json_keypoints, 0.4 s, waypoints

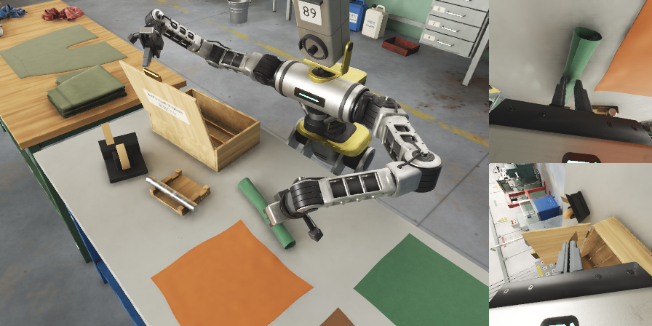R 367 -523 219, 71 56 -43, -35 -26 -90, 1. L 485 168 41, -18 -47 -87, 94 -35 0, 16. Base. Camera 1009 524 780, -56 -51 -66, -67 74 0
{"right": {"points": [282.1, -590.1, 271.3, 370.7, -520.4, 228.8, 363.3, -526.1, 209.4]}, "left": {"points": [506.5, 224.1, 144.4, 502.1, 161.4, 40.6, 468.4, 174.1, 40.6]}, "base": [0.0, 0.0, 0.000]}

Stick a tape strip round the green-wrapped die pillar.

{"right": {"points": [273.2, -517.6, 289.5, 360.4, -442.6, 254.0, 356.5, -449.7, 235.2]}, "left": {"points": [507.0, 223.3, 141.4, 502.6, 161.1, 37.3, 469.2, 173.6, 37.4]}, "base": [0.0, -0.1, 0.000]}
